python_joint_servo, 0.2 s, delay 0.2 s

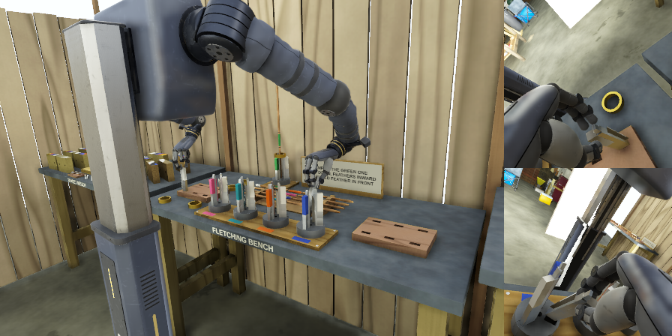R joints 60 19 -91 38 -64 116 45, 423 -207 913, -48 1 -88, -82 36 45, 6, tips 15 35 124, 23 57 125, 6 55 125, -10 43 56, -22 41 51. L joints 41 59 -61 74 -99 106 16, 379 461 903, 0 0 -100, 100 7 0, 22, tips 15 -29 124, 24 -66 125, 6 -65 125, -10 -40 66, -21 -39 59. Torso joints 843. Base. Camera -421 -744 1221, 70 67 -24, 68 -73 -6
right.servo_j([1.053, 0.335, -1.586, 0.660, -1.109, 2.022, 0.790])
right.gripper.move(0.006)
right.move_thumb(0.015, 0.035, 0.124)
right.move_index(0.023, 0.057, 0.125)
right.move_middle(0.006, 0.055, 0.125)
right.move_ring(-0.010, 0.043, 0.056)
right.move_little(-0.022, 0.041, 0.051)
left.servo_j([0.715, 1.029, -1.064, 1.300, -1.723, 1.845, 0.284])
left.gripper.move(0.022)
left.move_thumb(0.015, -0.029, 0.124)
left.move_index(0.024, -0.066, 0.125)
left.move_middle(0.006, -0.065, 0.125)
left.move_ring(-0.010, -0.040, 0.066)
left.move_little(-0.021, -0.039, 0.059)
torso.move(0.843)
base.move(0.000, 0.000, 0.000)

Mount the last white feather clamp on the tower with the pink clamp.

right.servo_j([1.074, 0.328, -1.655, 0.661, -1.069, 1.981, 0.784])
right.gripper.move(0.000)
right.move_thumb(0.018, 0.059, 0.114)
right.move_index(0.021, 0.046, 0.121)
right.move_middle(0.005, 0.042, 0.119)
left.servo_j([0.702, 0.998, -1.076, 1.252, -1.742, 1.811, 0.263])
left.gripper.move(0.011)
left.move_thumb(0.015, -0.034, 0.124)
left.move_index(0.024, -0.059, 0.125)
left.move_middle(0.006, -0.057, 0.125)
left.move_ring(-0.010, -0.040, 0.065)
